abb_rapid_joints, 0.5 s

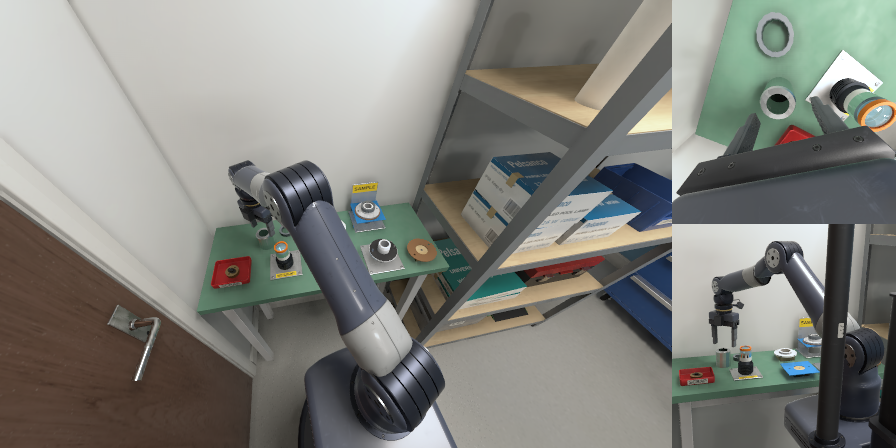R joints -23 56 51 0 73 -110, 612 234 100, 0 0 -100, -73 -68 0, 76. Torso joints 516. Base. Camera 19 132 692, 66 -19 -72, -28 -96 0
MoveAbsJ [-22.9,55.9,50.7,0.1,73.4,-110.1], vmax, fine, tool0;
g_MoveTo 75.5;
Set_torso [515.5];
Set_base [0.0,0.0,0.0];

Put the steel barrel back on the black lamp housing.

MoveAbsJ [-23.0,58.3,48.5,0.1,72.9,-110.3], vmax, fine, tool0;
Set_base [0.0,-0.1,0.0];
